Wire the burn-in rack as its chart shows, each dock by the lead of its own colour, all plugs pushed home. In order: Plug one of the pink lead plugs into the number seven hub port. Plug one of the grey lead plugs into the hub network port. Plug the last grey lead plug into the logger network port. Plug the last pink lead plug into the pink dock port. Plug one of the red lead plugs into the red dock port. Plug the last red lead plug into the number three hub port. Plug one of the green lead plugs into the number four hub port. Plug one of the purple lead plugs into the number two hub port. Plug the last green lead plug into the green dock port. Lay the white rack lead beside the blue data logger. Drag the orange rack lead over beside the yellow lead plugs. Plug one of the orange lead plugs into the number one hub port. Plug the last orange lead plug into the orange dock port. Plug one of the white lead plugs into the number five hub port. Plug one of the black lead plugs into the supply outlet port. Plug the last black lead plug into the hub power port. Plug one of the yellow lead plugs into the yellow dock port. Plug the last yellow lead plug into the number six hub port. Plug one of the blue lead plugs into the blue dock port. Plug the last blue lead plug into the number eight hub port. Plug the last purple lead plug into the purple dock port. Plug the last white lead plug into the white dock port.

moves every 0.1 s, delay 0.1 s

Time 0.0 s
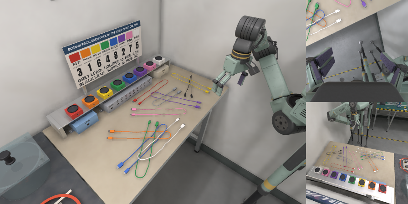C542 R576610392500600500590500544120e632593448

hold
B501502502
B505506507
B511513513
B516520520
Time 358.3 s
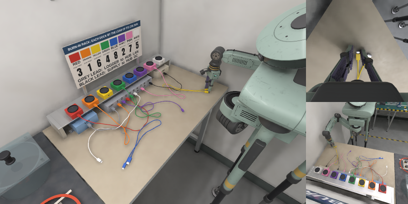C542 R592678482500600500511500401020e663618425

R492500499
R491500499e495495505
R491500500
R492500500
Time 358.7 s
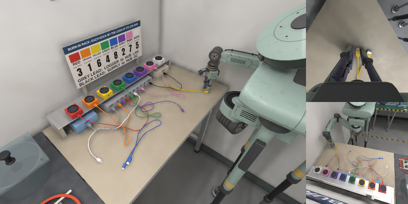C542 R589677482500600500511500401020e661617427

R493500499
R494500499
R495500499
hold
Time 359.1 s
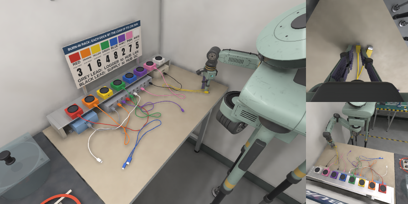C542 R586677482500600500511500401020e660616429

hold
hold
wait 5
R500500500500500500486
hold
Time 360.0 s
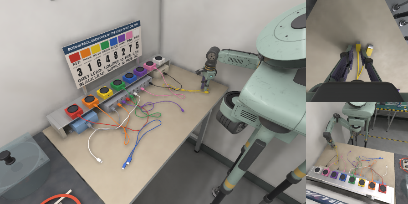C542 R585677481500600500511500401020e660616430

hold
hold
hold
hold
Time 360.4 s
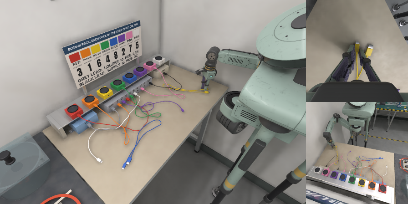C542 R585677481500600500511500401012e660616430

hold
hold
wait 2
R500490499500499500500
R498479499500498500500
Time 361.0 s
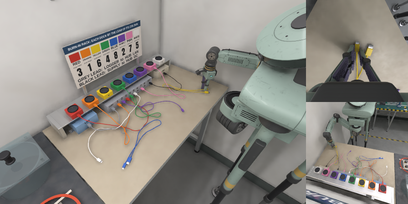C542 R585677481500600500511500401011e660616430

R493467497500495500500
R486462493500492499500
R479462486500489499500e490495512
R475468480500488500500
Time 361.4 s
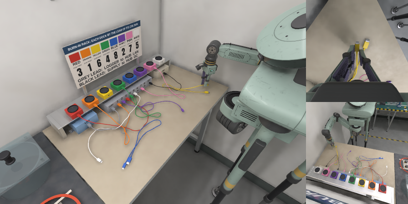C542 R582665480500600500518500402011e657612430

R473473479499487500500
R470473479499486500500
R469474479499485500500e480495518
R470476478500486500500
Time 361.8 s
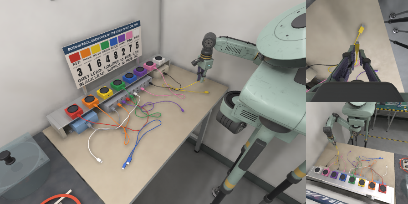C542 R571652472500600500536500407011e652609435

R470479476500486500500e478499521
R469480474499485500500
R471484473499484500500e475501522
R471487472499483500500
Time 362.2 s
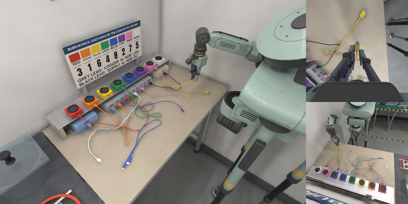C542 R558643462500600500555500417011e643607444

R470490471500483501500e471498519
R468492469500482500500e467499520
R468495469499482500500
R467496469499482500500
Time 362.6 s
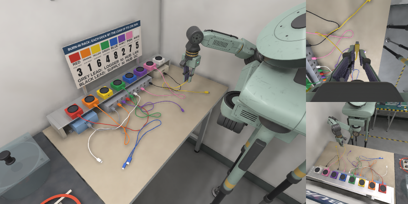C542 R545638449500600501574500433011e630606452

R468495470499483501500
R468495468500483501500
R469494467500483501500
R469494466500483500500
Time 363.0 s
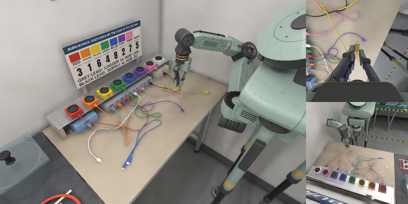C542 R533636438500600500588500452011e614603458

R469494466499482500500
R468495467499482500500e453497505
R467497471499482501500e447506507
R468500477500483501500
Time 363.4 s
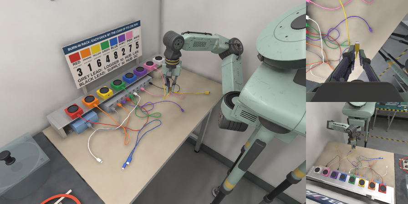C542 R518633422501600500598499479011e595599459

R479501487500489501500
hold
hold
hold
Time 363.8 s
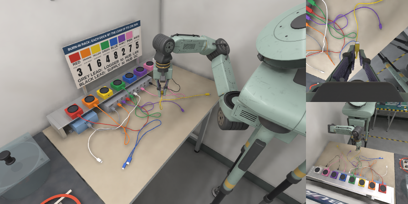C542 R509633416500600500600500495011e582601460

hold
hold
R486502495500492500500
R472505491500485500500
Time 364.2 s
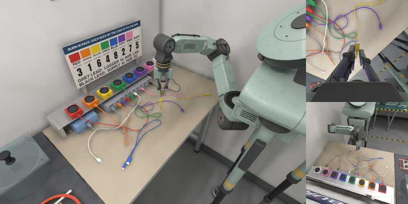C542 R509633416500600500600500495011e582601461

R465507489500482499500
R467506491500482500500
R467504491500481501500
R466504491500481501500
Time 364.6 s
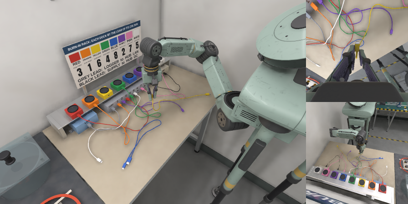C542 R495636412501600500598499522011e567603459

R464505491500481501500
R463505491500482501500
R463506493500482501500
R463509497500481501500e471507487
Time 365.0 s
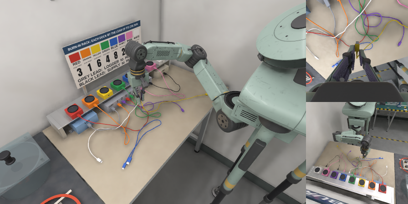C542 R481637409501600500590499544011e552607455

R462512506500482501500
R462514514501484501500
R464517522500487501500
R468519526500490501500
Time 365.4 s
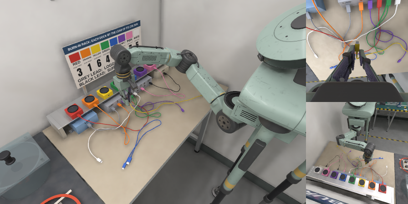C542 R464643412501600500574499568011e540611450

R469520528500492501500e488511497
R470518529501493501500
R470516529501495501500
R472513529501497501500
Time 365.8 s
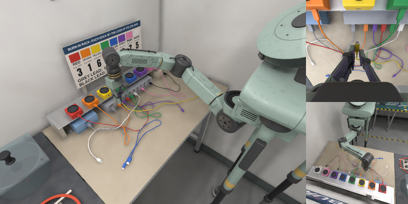C542 R451651423501600500565499576011e533616448

R476508524
R483503517
R489500510
R494500506500500501500
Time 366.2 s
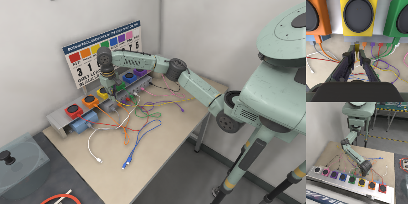C542 R442654432501600500564499577011e527619444

R496500504
R497500504
hold
hold
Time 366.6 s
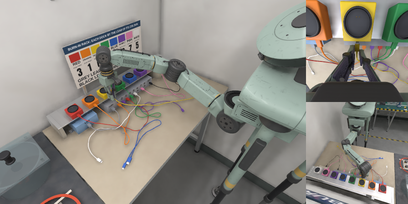C542 R440654434500600500563500577011e526619442

hold
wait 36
R499500500
R498500501
R498500501
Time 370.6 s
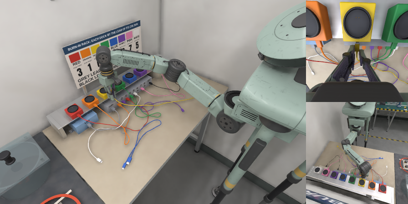C542 R440654434500600500564500577011e526619442

hold
hold
hold
hold
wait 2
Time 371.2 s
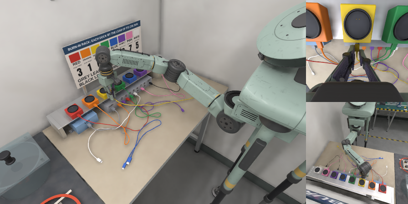C542 R440654434500600500564500577011e525619442

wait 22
R500501500
R500502501
hold
R499502501
hold
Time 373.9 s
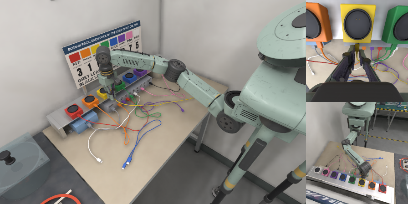C542 R440654434500600500563500577011e526620442

hold
R498502501
R498503502
R498503502
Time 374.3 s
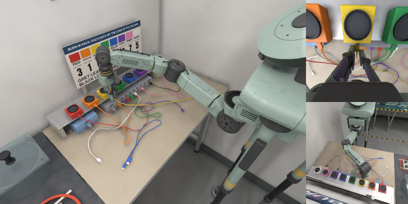C542 R439654434500600500564500577011e525620442

R498503502
R497503502
hold
hold
